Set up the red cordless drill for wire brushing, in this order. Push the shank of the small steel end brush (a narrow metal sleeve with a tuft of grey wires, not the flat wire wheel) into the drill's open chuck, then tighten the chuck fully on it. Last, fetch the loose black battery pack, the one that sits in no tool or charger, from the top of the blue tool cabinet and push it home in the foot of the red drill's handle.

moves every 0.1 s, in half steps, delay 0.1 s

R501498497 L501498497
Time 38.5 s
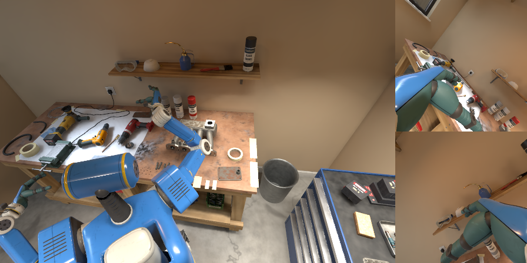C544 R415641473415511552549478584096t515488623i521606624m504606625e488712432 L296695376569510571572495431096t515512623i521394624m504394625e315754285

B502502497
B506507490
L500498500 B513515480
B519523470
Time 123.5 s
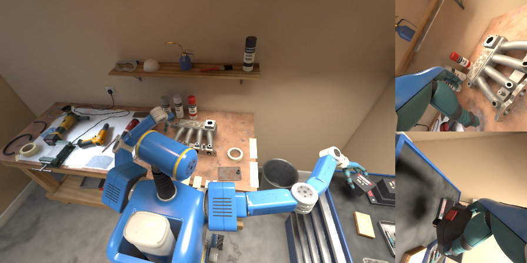C544 R687726383536563431588500547073t517502626i521589627m504590625e591691343 L437707481481597514465506406084t515503625i521404625m504403625e371710436

R457440572
R459450568
R462456557t497531499
R469464546
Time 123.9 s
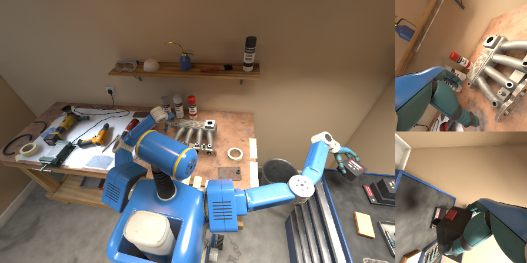C544 R679717398536563431588501547073t517502626i521589627m504590625e590690352 L437708481481597513465506406084t515503625i521404625m504403625e371710436

R475470533
R484482516
R492488502
hold
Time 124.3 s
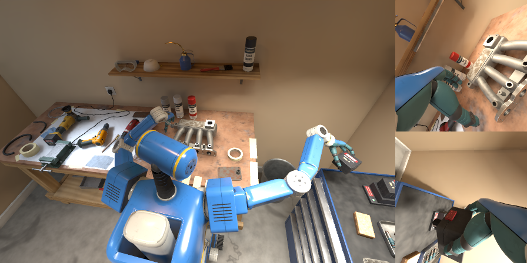C544 R677714402536563431588501547073t516501626i521589627m504590625e589690356 L437708481481597513465506406084t515503625i521404625m504403625e371710436

hold
hold
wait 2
R492490498
hold
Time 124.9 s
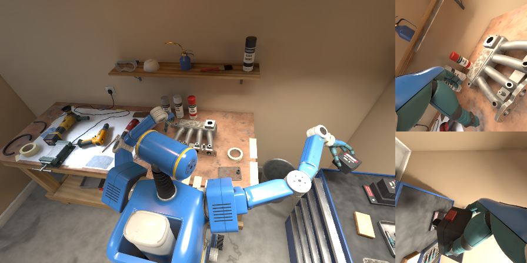C544 R677714402536563431588501547073t516501626i521589627m504590625e589690356 L437708481481597513465506406084t515503625i521404625m504403625e371710436

hold
hold
B500501500
B500506500
B500514501
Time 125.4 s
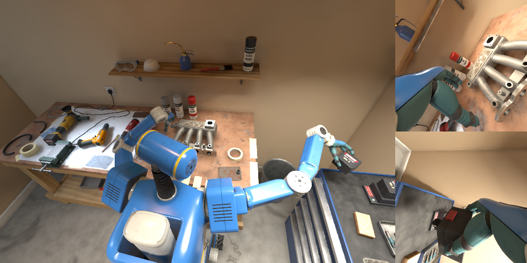C544 R676714402536563431588501547073t516501626i521589627m504590625e589690356 L437707481481597513465506406084t515503625i521404625m504403625e370710436

B501524501
B501532502
B501540503
B501547503
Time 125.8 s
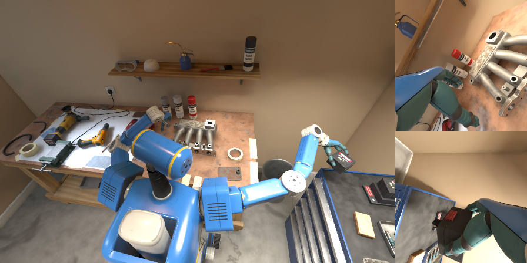C544 R666715406536563432588501548073t515501626i521589627m504590625e576690360 L426707484480597513466506406084t515503625i521404625m504403625e356710439

B502554503
Rm501486499 B502558503
B501563504
B501567504
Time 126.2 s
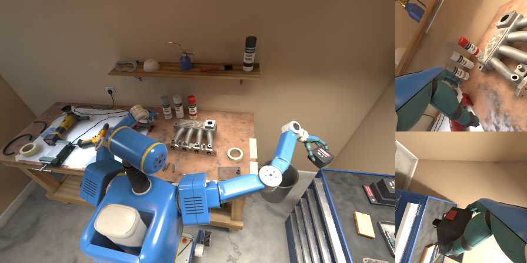C544 R641714414537563432587501548073t515501626i522589627m505590626e552690367 L401708490481597513466506406084t515503625i521404625m504403625e331710444

B502570504
B502570504
B502570505
B502570505
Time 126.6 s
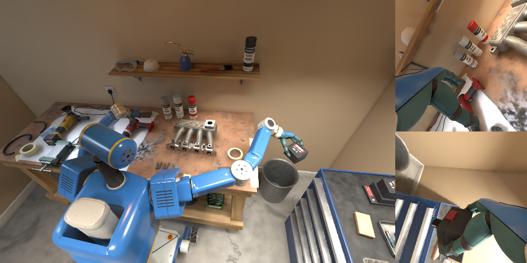C544 R611713424538563432587500550073t515501626i522589627m505590626e521690376 L369708496481597513468506406084t515503625i521404625m504403625e300710450

B502567504
B501563504
B501560504
B501553503
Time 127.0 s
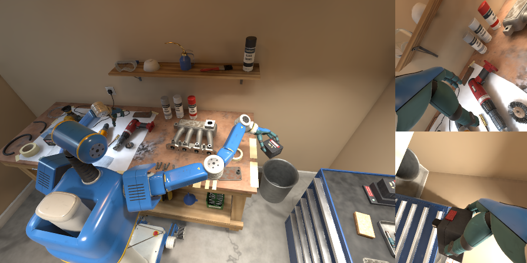C544 R582714433539563433586501551073t515502626i522589627m505590626e494690384 L339708503481597513469506405084t515503625i521404625m504403625e272710456

B501548503
B501540503
B501532502
Rt500530499 B501524502
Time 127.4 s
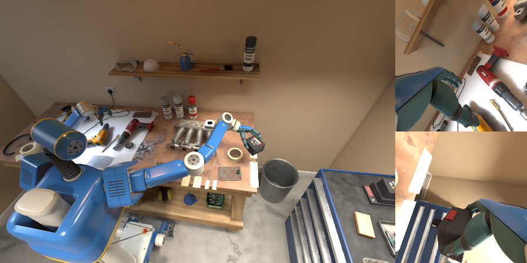C544 R561713439540563433586500551073t515502626i522589627m505590626e476690389 L318708507481597512470506405084t515503625i521404625m504403625e254710459

B501515501
B500507500
hold
hold
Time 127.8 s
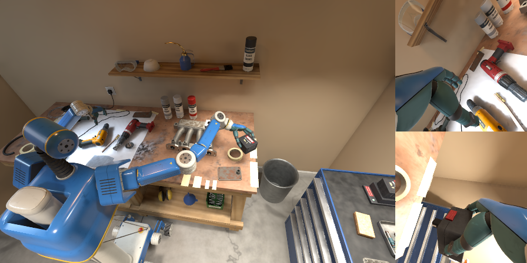C544 R556713441540563433586500552073t515502626i522589627m505590626e472690390 L312708508481597512470506405084t515503625i521404625m504403625e250710459

hold
hold
hold
hold
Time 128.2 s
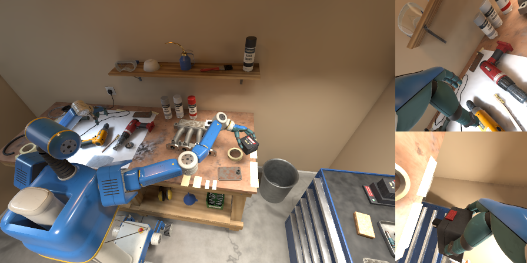C544 R557714441540563433586501552073t515502626i522589627m505590626e472690390 L314707507480597512470506405084t515503625i521404625m504403625e250710459

hold
hold
hold
R469486511502490499500t501530499m499486498 L512502505t500496500i500505500m500504500e506488506
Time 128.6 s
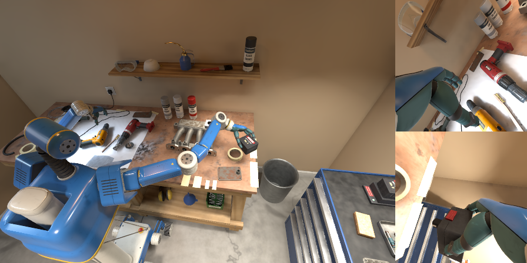C544 R557714441540563433586501552073t515502626i522589627m505590626e472690390 L313708507480597512470506405084t515503625i521404625m504403625e250710459

R441478526504480500500 L526510512t500491500m500505500e509474511
R415472537507472500500 L538514517t500496500i500505500m500505500e514464515
R402470542509466499500 L544518520t500497500i500505500m500505500e524478516
R394466549509464499500 L554520524502502499500t500497500m500505500e542490519
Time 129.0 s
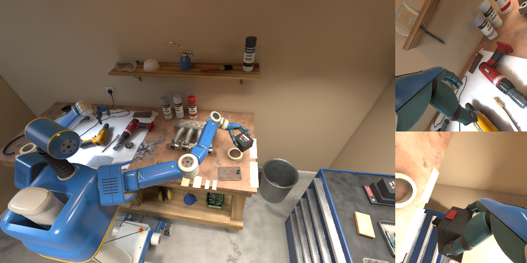C544 R545711447549565442577498564073t516502626i522590627m505590626e474686380 L320710510480597512470506405073t515497625i521409625m504408625e252704462

R392466550508462502500 L560524527t500487500i500508501
R393468552508462502500 L561524529t500498500i500501500
R397470550510464501500 L560522527t500487499i500510499m500506499
R396468548510464501500 L560522527t500505500i500497500m500501500
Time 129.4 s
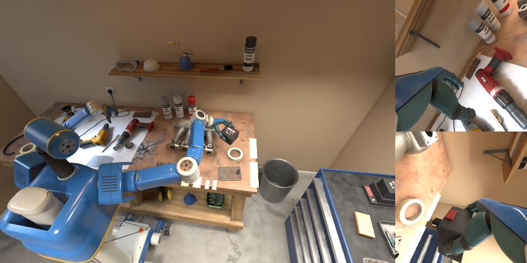C544 R525706459562568461557494582073t517502626i522590627m505590626e474682374 L333715517480597513469506405061t515490625i521415626m504413625e263705466

R398468547510462501500 L560522527502502499500i500496500m500499500
R398468547509462499500 L559522525
R395466551509462499500 L560522527
R395468551510462501500 L560522527
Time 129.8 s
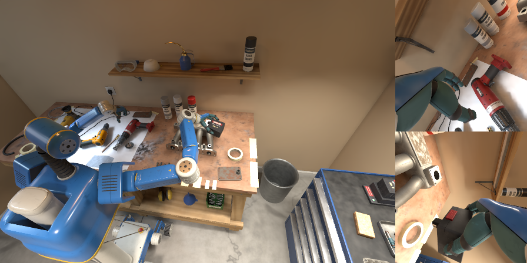C544 R505701469570570483534489593073t517502626i522590627m505590626e474680373 L346721523480597513468506405065t515493625i521413625m504413625e275706468

R399468549510462501500 L560522527502502499500
R399470546510462501500 L560520527
R399470546510462501500e499512526 L559522525
R399470549509462499500e499516531 L557524526
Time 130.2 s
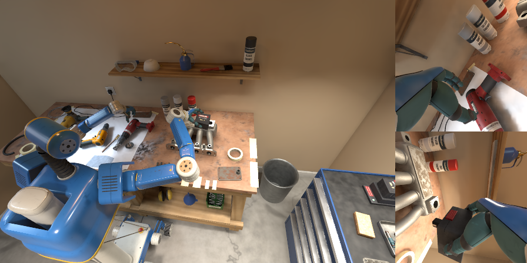C544 R485697481571571507508482598073t517502626i522590627m505590626e474682376 L359726529480597513468506406066t515494625i521413625m504413625e288705469

R399474549509462499500e497520539 L555532526502502499500
R399478549509462499500e497524539 L546542526
R399480549510462501500 L535552524
R399482549510462501500t499529499 L520556518
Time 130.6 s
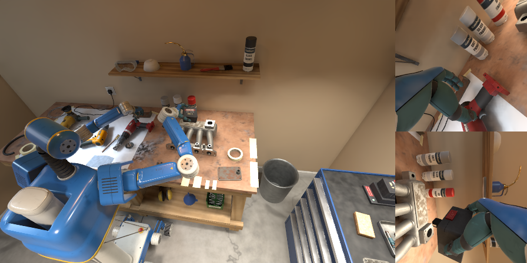C544 R465693492566569530482477595073t517502626i522590627m505590626e473687384 L371734535480597513467506406066t515494625i521413625m504413625e299706468

R399482549510462501500 L506558515
R399484549509462499500 L493556511
R400484547509462499500 L487554505
R400486547509462499500 L486544504
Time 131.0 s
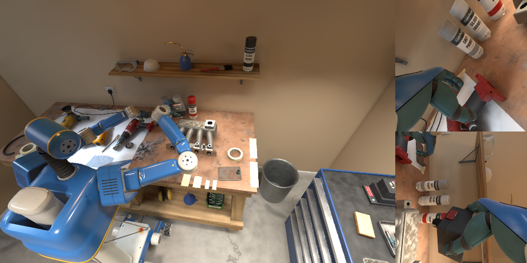C544 R444691504554567550457471585073t516502626i522589627m505590626e471692395 L372747539480597514467507406066t515494625i521413625m504413625e301711466

R402484546510462501500 L488540503
R403484548512462500500 L489532502
R403486548512462500500 L491528501
R403486548510462501500 L493520500
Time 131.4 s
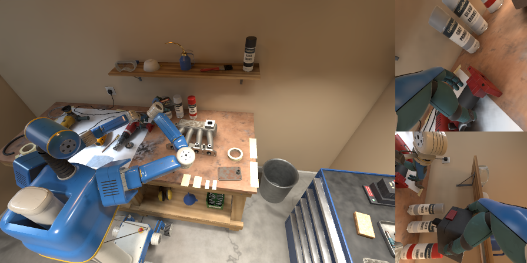C544 R424689516538563567436465569073t516502626i522589627m505590626e466697406 L370756540481597514467507406066t515494625i521413625m504413625e300715465

R403484548510462501500 L493516500
R407484548509462499500
R411486546509464499500
R421486540509470499500
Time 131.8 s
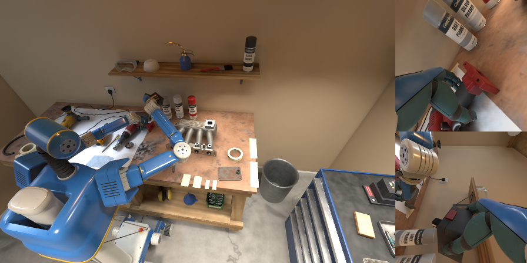C544 R405687527518559579420462547073t517502626i522589627m505590626e459698418 L370759540481597514467507406066t515494625i521413625m504413625e300716464

R431486532507474500500
R444488524507478500500e474492531
R456490519505482501500
R475490508504490500500t498529499 L498496497
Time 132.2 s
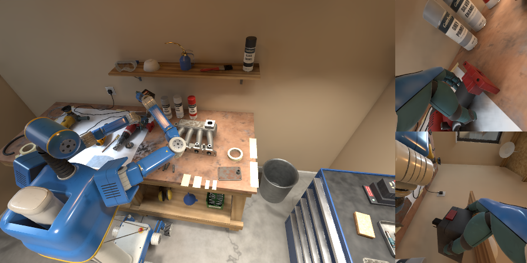C544 R391686535504555583414460530073t517502626i522589627m505590626e453697425 L370759540481597514467507406066t515494625i521413625m504413625e300716464

R488492500
hold
hold
hold
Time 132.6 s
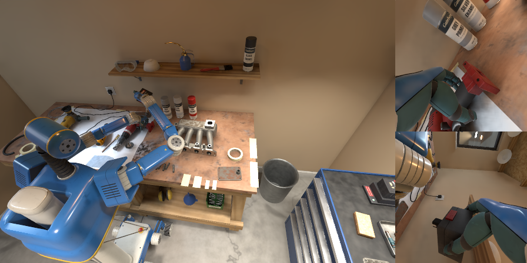C544 R389686536501554584413460527073t516502626i522589627m505590626e452697426 L370759540481597514467507406066t515494625i521413625m504413625e300716464

hold
hold
R499494494 L495494496
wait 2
L496496498
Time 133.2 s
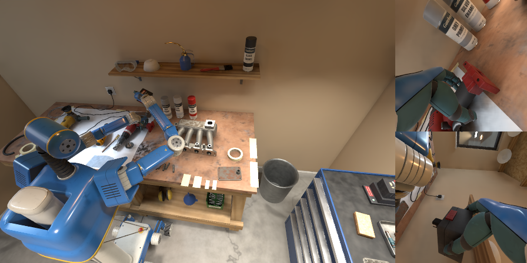C544 R389686536501554584413460528073t516502626i522589627m505590626e452697425 L370759540481597514467507406066t515494625i521413625m504413625e300716464

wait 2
Lt500497499i500505500m500505500
Rt498528499i499485500m500486499
Lt500496500i500505500m500505500
Lt500495500i500505500m500505500
